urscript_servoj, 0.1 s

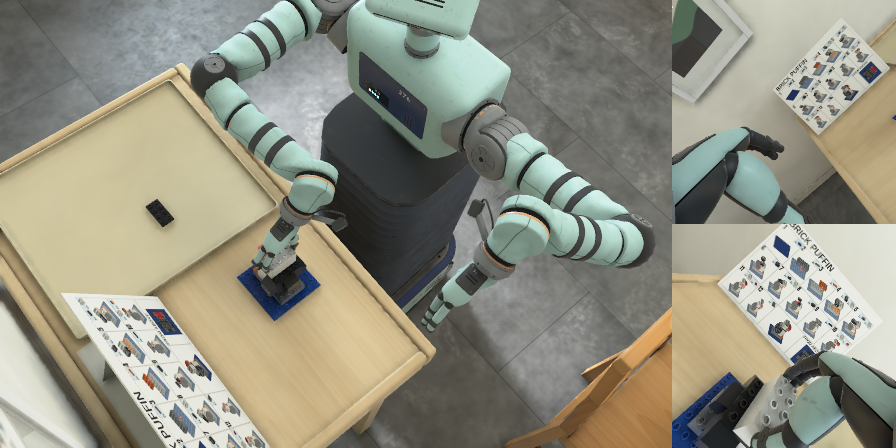R joints 99 24 -77 99 91 -111 135, 477 72 984, 0 1 -100, 100 -6 0, 57, tips 13 4 104, 18 74 105, 4 74 105. L joints 18 103 30 110 134 -109 66, 399 396 1218, 0 0 -100, -100 0 0, 81, tips 13 10 103, 18 -89 104, 3 -90 105. Torso joints 238. Base. Camera 876 514 2324, -36 -28 -89, -72 69 7
servoj([1.7224, 0.4162, -1.3501, 1.7278, 1.5946, -1.9303, 2.3642]) # right
rq_move(73) # right
set_thumb([0.013, 0.004, 0.104]) # right
set_index([0.018, 0.074, 0.105]) # right
set_middle([0.004, 0.074, 0.105]) # right
servoj([0.3194, 1.7971, 0.5219, 1.9252, 2.3378, -1.9017, 1.1480]) # left
rq_move(0) # left
set_thumb([0.013, 0.010, 0.103]) # left
set_index([0.018, -0.089, 0.104]) # left
set_middle([0.003, -0.090, 0.105]) # left
set_torso([0.238])
set_base([0.000, 0.000, 0.0000])

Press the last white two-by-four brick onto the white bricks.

servoj([1.7236, 0.4143, -1.3501, 1.7264, 1.5976, -1.9304, 2.3636]) # right
rq_move(121) # right
set_thumb([0.015, 0.032, 0.101]) # right
set_index([0.017, 0.057, 0.104]) # right
set_middle([0.004, 0.065, 0.104]) # right
servoj([0.3188, 1.7952, 0.5248, 1.9267, 2.3386, -1.9052, 1.1507]) # left
set_base([0.000, 0.000, 0.0003])
